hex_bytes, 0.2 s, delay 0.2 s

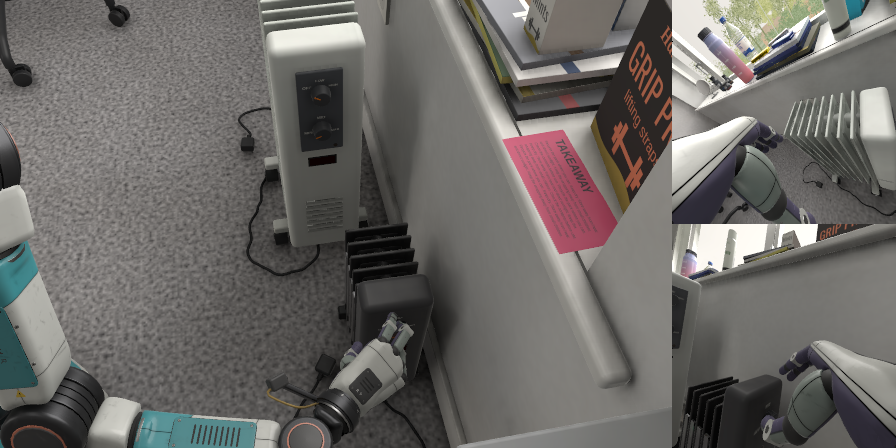R 55 869 407, 16 62 77, 77 -57 30, 59, tips 15 10 122, 23 85 123, 6 84 123, -9 32 78, -19 32 70. L -247 488 883, 0 100 0, -57 0 -82, 93, tips 15 10 122, 21 -103 119, 4 -105 123, -13 -106 119, -28 -102 98. Camera 1275, -1 82 58, 100 1 0

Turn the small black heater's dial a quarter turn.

6D27C79176BD8D08955DB800800800800800800800800800800800800800800800800800800800800800000800800800800800800800800800800800800800800800
